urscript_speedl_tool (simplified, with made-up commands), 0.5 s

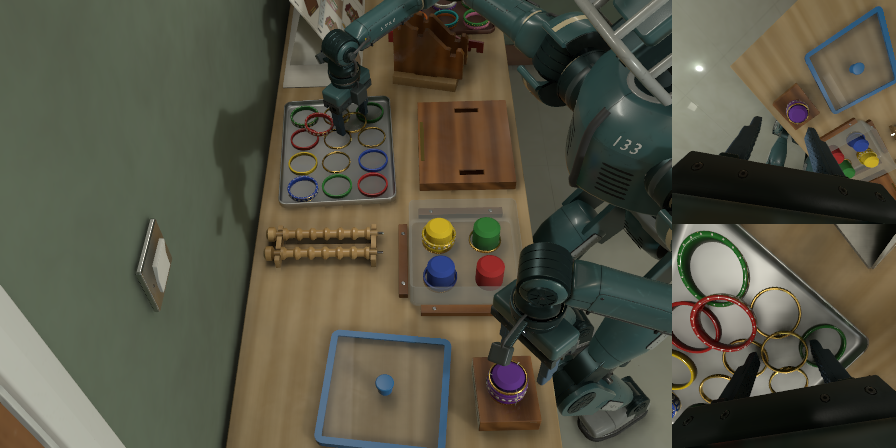R -63 1184 1256, 5 100 3, 65 -5 76, 70. L 188 962 514, 1 100 0, -59 0 81, 60. Base. Camera 1209, -7 78 63, 100 8 0

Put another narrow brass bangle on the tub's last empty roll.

right: speedl(in_tool([-0.002, 0.000, -0.013, 0.00, 0.00, 0.00]), a=5)
right: rq_move(121)
left: speedl(in_tool([0.000, 0.000, 0.000, 0.00, 0.00, 0.00]), a=5)
left: rq_move(115)
set_base([0.000, 0.000, 0.000])
